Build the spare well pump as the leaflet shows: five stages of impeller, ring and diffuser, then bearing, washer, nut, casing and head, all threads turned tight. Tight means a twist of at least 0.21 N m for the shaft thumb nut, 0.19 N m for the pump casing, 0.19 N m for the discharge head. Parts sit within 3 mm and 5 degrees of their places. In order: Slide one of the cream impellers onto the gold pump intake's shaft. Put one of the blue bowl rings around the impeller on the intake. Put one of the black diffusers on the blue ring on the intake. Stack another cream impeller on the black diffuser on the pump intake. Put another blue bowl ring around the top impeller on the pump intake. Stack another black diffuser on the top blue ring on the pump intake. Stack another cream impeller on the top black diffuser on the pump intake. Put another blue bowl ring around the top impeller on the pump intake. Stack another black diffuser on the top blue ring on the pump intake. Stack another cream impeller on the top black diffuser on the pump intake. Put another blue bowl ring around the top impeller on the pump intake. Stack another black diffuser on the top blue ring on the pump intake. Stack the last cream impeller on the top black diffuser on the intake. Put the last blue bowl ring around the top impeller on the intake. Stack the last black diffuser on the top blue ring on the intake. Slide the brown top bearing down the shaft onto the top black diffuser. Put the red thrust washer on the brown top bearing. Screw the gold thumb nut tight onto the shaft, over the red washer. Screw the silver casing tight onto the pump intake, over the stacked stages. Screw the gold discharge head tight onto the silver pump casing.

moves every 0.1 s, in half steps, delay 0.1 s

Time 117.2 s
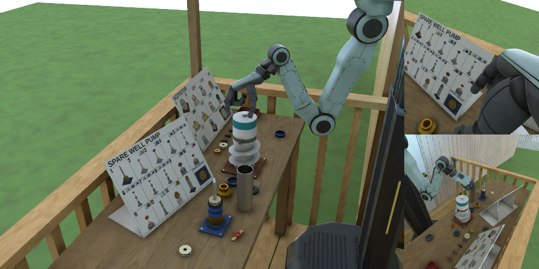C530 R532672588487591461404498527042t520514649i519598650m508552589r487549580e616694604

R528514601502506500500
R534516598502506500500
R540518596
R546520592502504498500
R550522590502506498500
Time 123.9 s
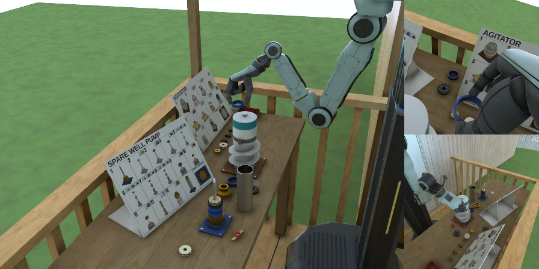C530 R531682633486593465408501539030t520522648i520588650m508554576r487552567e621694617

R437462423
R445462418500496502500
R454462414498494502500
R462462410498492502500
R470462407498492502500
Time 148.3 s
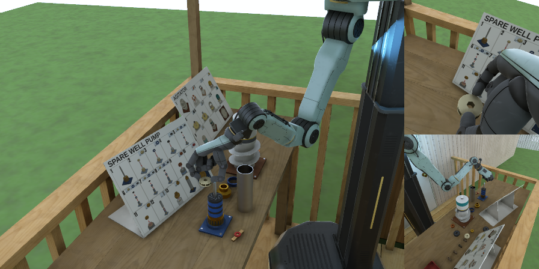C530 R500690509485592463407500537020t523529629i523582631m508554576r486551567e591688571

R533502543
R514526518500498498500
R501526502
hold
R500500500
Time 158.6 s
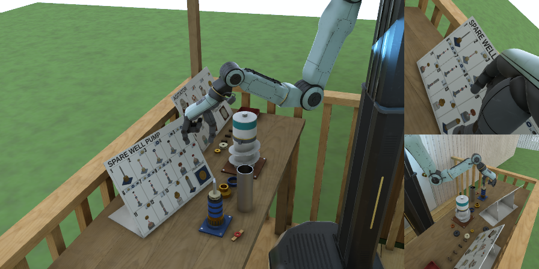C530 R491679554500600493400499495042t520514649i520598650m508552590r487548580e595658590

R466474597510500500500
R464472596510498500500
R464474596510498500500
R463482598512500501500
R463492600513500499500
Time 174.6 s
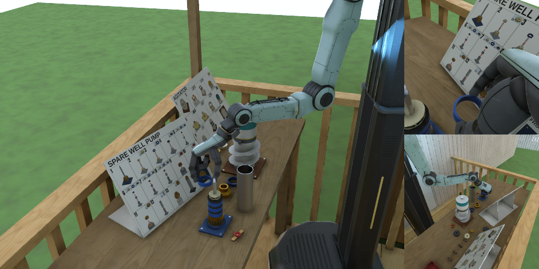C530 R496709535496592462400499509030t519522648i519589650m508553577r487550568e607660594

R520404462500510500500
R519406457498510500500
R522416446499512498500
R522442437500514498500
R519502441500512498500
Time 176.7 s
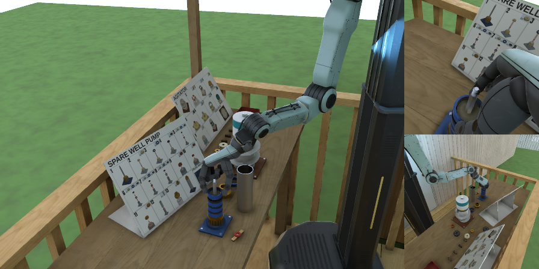C530 R504710515490592463403500526030t519522648i519589650m508554576r487551567e607659587

R500506500
hold
hold
Rt501511499i502490499
Rt500502501i500501501m500499502r500500501
Rt500487502i500516502m500499506r500499504
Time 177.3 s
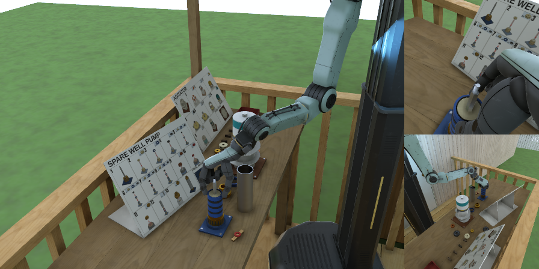C530 R504711515490592463403500526030t519522648i519589650m508554576r487551567e607659587

Rt500474501i499532499m500500507r500499506
Rt501472499i501528498m500500507r500500508
Rt501482498m500500507r500499507
Rt500489497i501507498m500499506r500499506
Rr500498504
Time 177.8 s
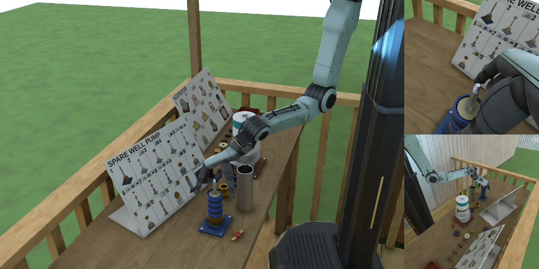C530 R504711515490592463403500526075t520493649i520621650m508553586r487550576e607659587

hold
Rt500501501i500498501
R500488500t500508501i500491501
R500470500t500512501i499488501
R500444500t500511500i499488500
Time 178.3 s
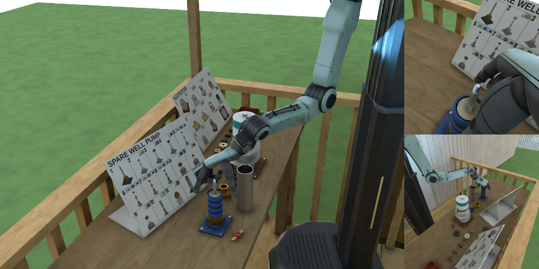C530 R504710515490592463403500526078t519489648i520621650m508552589r487548580e607659587

R500416500t500507500i500490500
R503406513t500504498i500490500
R508412535500500500500t500503499i500490495
R515438564t500507500i501490489
R522466588t500508500i500495492
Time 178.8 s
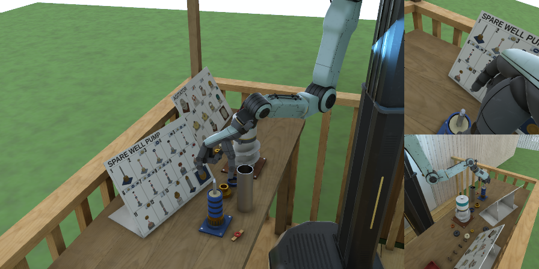C530 R505689519489592463404500526055t520503649i519601648m508552589r487548580e607660588

R526486601t500509495i501496492
R527496606t501511487i501497494
R528498604500502500500t501509490i500498498
R526496601t500505501i501495497m500500498r500500498
R526490601t499499499i500500499m500500501r500501500
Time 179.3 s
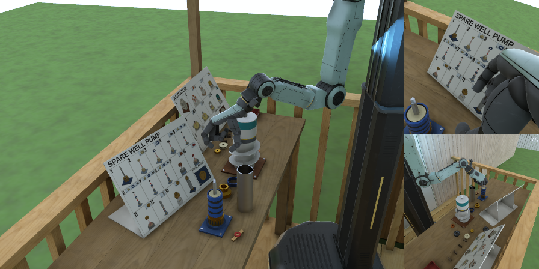C530 R513684548489592462404500527034t521519638i521592636m508552589r487548580e624662601

R526484601t499500497i500501501m500500501r500501500
R528476602t500503496i500499501m500500499r500500499
R529472600t500499497i500501499m499500500r500499500
R528470596t500499499i500501500m500500501
R526470593t500503499i500498499m500500499r500500499
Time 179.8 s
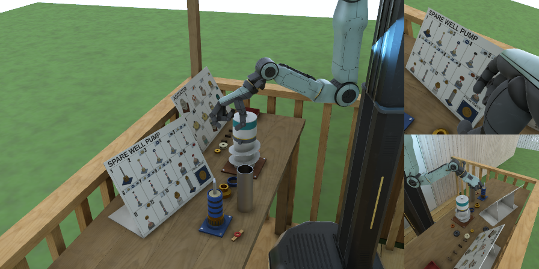C530 R519679573489592462404500527032t520521637i521590635m508552589r487548579e635661603

R524474593t500500499i500500499m501500500r500500501
R525482591500498498500t500502499i500497499m500500499r500500499
R525490591t501499497i500502500m500500501r500500501
R523498590502500499500
R523506590
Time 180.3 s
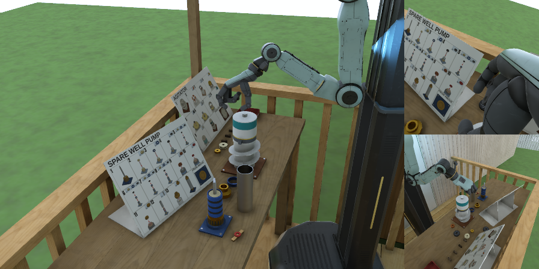C530 R527673598489592461403500526031t520521635i521590634m508552589r487548579e638661598

R523514590
R523520590
R522530592
R522544592
R520560585
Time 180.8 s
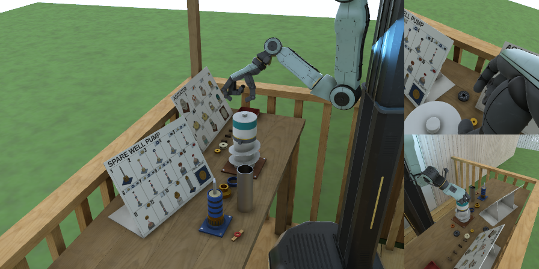C530 R533677623489592462403499526033t521520633i521592634m508552590r487548580e633661595

R517574572
R512586559
R511594548
R508600535
R506604526
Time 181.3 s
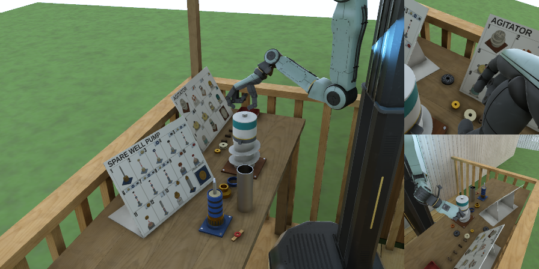C530 R538698642490592462403500526033t521520633i521592634m508552590r487548580e629662596

R505606520
R505606514
R502606509
R501602504
R500584502
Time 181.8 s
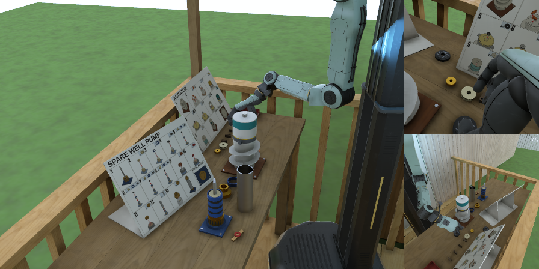C530 R539726647490592461403500526033t521520633i521592634m508552590r487548580e627662598

R500560500
R500534500
hold
hold
R500508498
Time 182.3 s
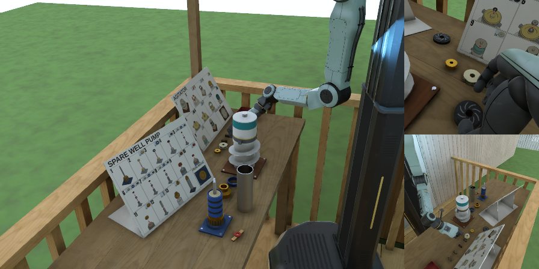C530 R539740647490592462403500526033t521520633i521592634m508552590r487548580e625662601

R500518498
R500524500
R500526500
R500522500
R500514500
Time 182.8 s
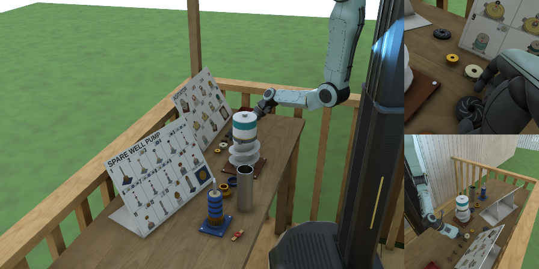C530 R539745647490592462403500526033t521520633i521592634m508552590r487548580e624662602

R500506500
R500502500
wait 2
Rt500501497i500499497
R500502502t501505496i501496496
Ri501495497
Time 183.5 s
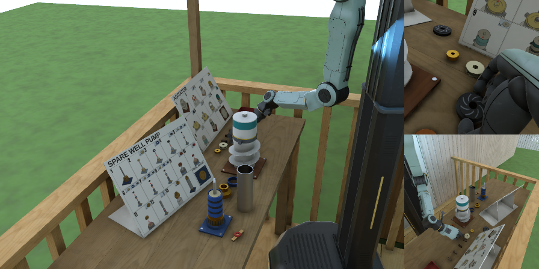C530 R539747647490592463404500526031t521521631i521591632m508552590r487548580e624662603

Ri501496499
R500502500t499499502i499500500
Rt499502501i500497499m500500498r500500498
Rm500499496r500500496
R500500498t501504498
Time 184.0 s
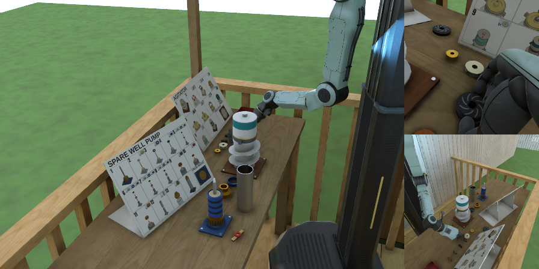C530 R539748648490592463404500526028t521523631i522588631m508552588r487548578e623662603

R500494498m500500496r500500497
R500480500i501497499r500501498
R500456500t500505498i501494499m500501497r500501498
R500432500t500506498i501493498m500500497r500501497
R499414496
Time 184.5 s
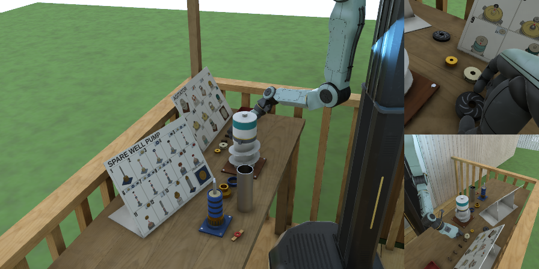C530 R539741647490592463404500526028t522524629i522589631m508553583r487549574e625662601

R497402495t500507498i501492498m500500497r500501497
R496398493
R496398491t500508497i501491497m500501497r500501497
R493398486
R492400482m500501497r500501498
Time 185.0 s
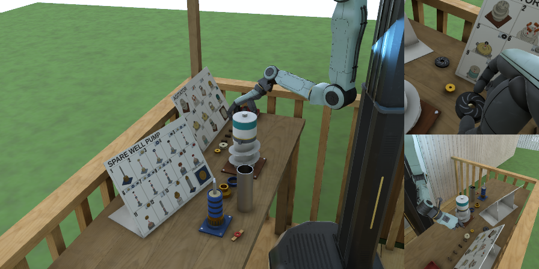C530 R538711645489592463404500527028t522524629i522589631m508553578r487551569e629662596

R490400473
R485404468
R480410456
R477418445
R470436431498498500500
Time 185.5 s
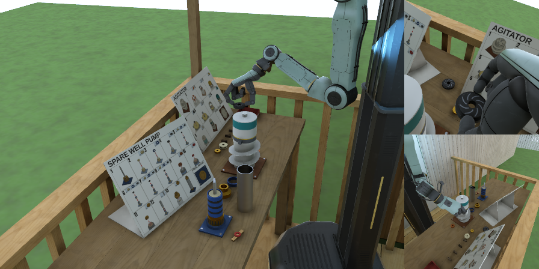C530 R535688636490592463404500527028t522524629i522589631m508554576r486551568e630662596

R464454419
R465470409498498501500
R466482405
R468490404
R472496404
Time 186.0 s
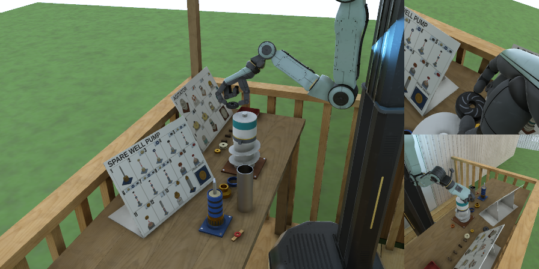C530 R525678613490592463403500526028t522524629i522589631m508554576r486551568e632662598

R476502405
R478506404
R482510405
R487514404
R487516402
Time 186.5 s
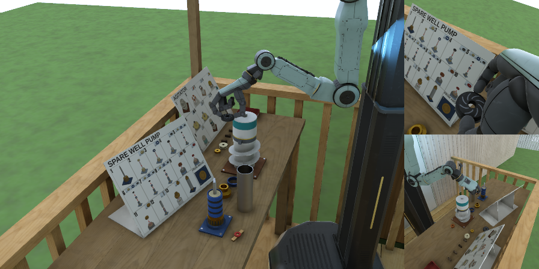C530 R519679586490592463403500526028t522524629i522589631m508554576r486551568e634661601

R486518400
R484516399
R482514399
R482512399
R479508400
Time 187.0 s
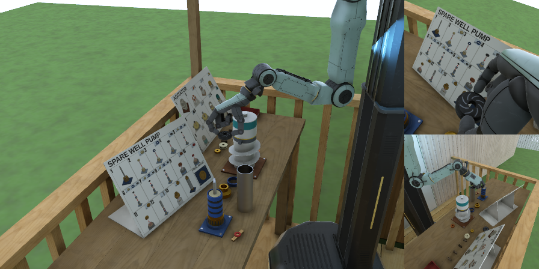C530 R515683558490592463403500526028t522524629i522589631m508554576r486551568e629662603

R477504400
R475504401500500500500
R473504401
R473506401498500500500
R474516407
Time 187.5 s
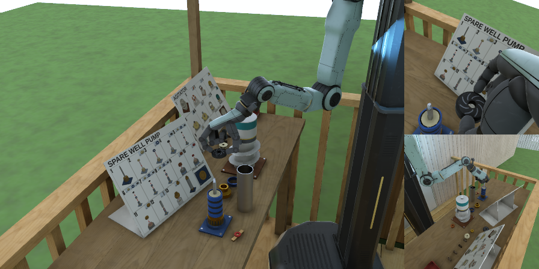C530 R509684531490592463403500526028t522524629i522589631m508554576r486551568e614661595

R478530416
R484538440
R493538471
R498526493
hold
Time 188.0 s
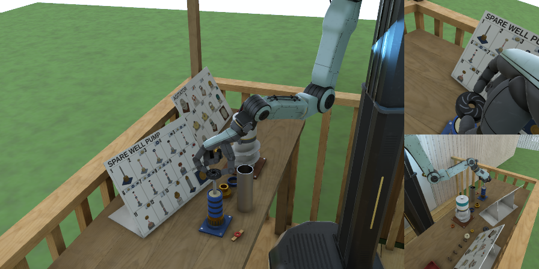C530 R504693514490592463403500526028t522524629i522589631m508554576r486551568e605659585

R501502504
hold
hold
hold
hold
